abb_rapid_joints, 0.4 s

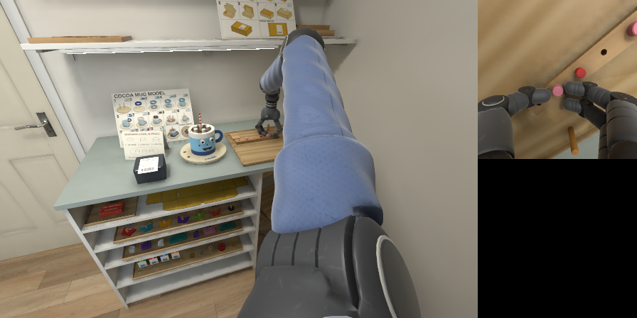R joints -40 121 -28 53 -29 56 89, 512 -1140 26, 2 -2 -100, 100 7 2, 19, tips 0 -21 158, 15 20 160, -15 20 160. Torso joints 621. Base. Head -60 32. Camera 99 -87 559, 43 -73 -53, -86 -51 0
MoveAbsJ [-40.1,120.8,-27.9,52.8,-28.5,55.5,89.4], vmax, fine, tool0;
g_MoveTo 19.1;
Set_thumb [0.0,-21.4,158.1];
Set_index [15.2,20.1,159.8];
Set_middle [-15.2,20.2,160.1];
Set_torso [621.1];
Set_base [0.0,0.0,0.0];
Set_head [-59.6,31.7];

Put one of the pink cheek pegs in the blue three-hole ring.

MoveAbsJ [-40.2,120.7,-27.8,52.8,-28.4,55.5,89.5], vmax, fine, tool0;
g_MoveTo 9.3;
Set_thumb [0.0,-16.9,158.5];
Set_index [15.2,14.3,160.2];
Set_middle [-15.2,13.6,160.1];
